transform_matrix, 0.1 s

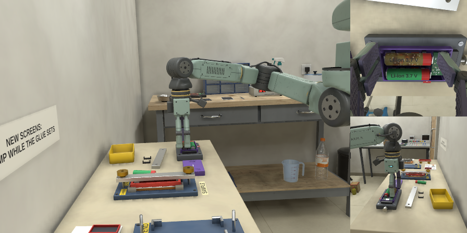R 697 -131 53, 0 0 -100, 14 -99 0, 78. Base. Camera 596 900 314, 12 -98 -17, -99 -11 -4
matrix: 0.991 0.136 0.000 0.697 0.136 -0.991 -0.001 -0.131 0.000 0.001 -1.000 0.053; gripper: 0.078
base: 0.000 0.000 0.000

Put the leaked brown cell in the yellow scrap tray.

matrix: 0.991 0.135 0.000 0.697 0.135 -0.991 -0.001 -0.131 0.000 0.001 -1.000 0.053; gripper: 0.053
